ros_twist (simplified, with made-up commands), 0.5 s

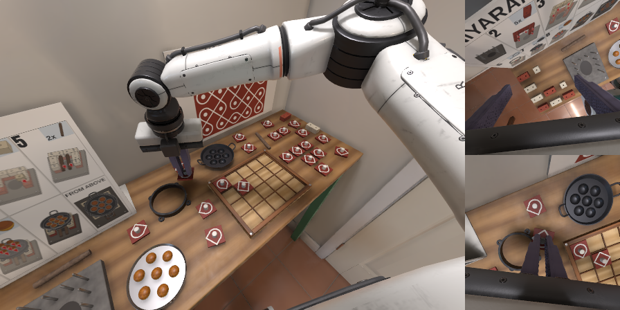R 491 18 72, 14 -2 -99, -15 -99 0, 10. L 275 430 238, 0 0 -100, 0 -100 0, 128. Base. Head -16 45. Camera 148 -22 450, 68 -19 -71, -27 -96 0

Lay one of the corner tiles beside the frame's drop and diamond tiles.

right_twist: {linear: {x: -0.063, y: -0.092, z: 0.002}, angular: {x: 0.02, y: 0.01, z: -0.75}}
right_gripper: {position: 0.000}
left_twist: {linear: {x: 0.000, y: 0.000, z: 0.000}, angular: {x: 0.00, y: 0.00, z: 0.00}}
left_gripper: {position: 0.128}
cmd_vel: {linear: {x: 0.000, y: 0.000}, angular: {z: 0.000}}
head: {pan: 0.00, tilt: 0.00}
